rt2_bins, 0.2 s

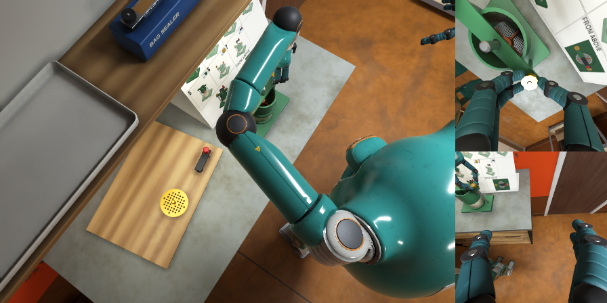R 319 -375 313, 66 25 -71, 35 -94 0, 126, tips 0 -75 146, 12 74 147, -12 74 147. L 517 5 157, -1 -1 -100, 91 -41 0, 19, tips 0 18 145, 12 -18 146, -12 -18 146. Base. Camera 159 435 1048, 25 -17 -95, -58 -81 -1

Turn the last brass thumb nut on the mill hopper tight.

0 128 128 128 128 128 128 0 128 128 128 128 128 128 128 128 128 128 128 128 127 127 37 247 128 128 128 128 128 128 128 128 128 128 128 128
